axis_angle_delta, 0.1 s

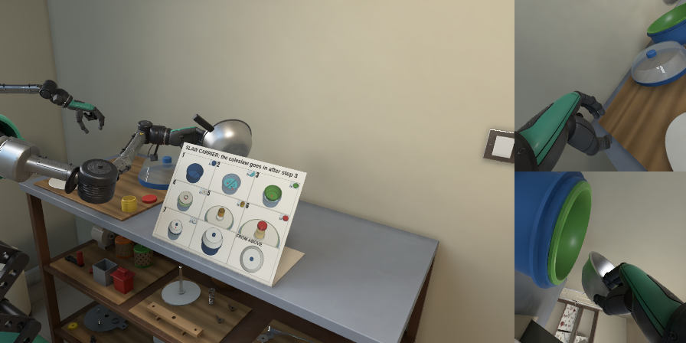R 591 -514 200, -8 -95 -30, 98 -13 15, 0, tips 15 44 123, 20 58 125, 4 54 124, -13 54 122, -28 57 109. L 605 110 175, 20 -12 -97, -85 48 -23, 40, tips 15 -19 124, 23 -74 125, 7 -74 125, -10 -40 66, -21 -39 59. Base. Camera -395 -1322 617, 80 49 -35, 54 -84 5

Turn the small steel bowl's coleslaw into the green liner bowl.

right position: 0.3 0.1 0.4; rotation: -0.85 0.53 0.00 9.6; thumb: -0.5 2.3 -1.2; index: 0.0 -1.4 -0.6; middle: 0.0 -0.5 -0.2; ring: 0.0 -0.2 -0.1; little: 0.1 -0.3 -0.1
left position: 0.0 0.0 0.0; gripper: 4.0; thumb: 0.0 0.1 0.0; index: 0.0 0.0 0.0; middle: 0.0 0.0 0.0; ring: 0.0 0.0 0.0; little: 0.0 0.0 -0.1
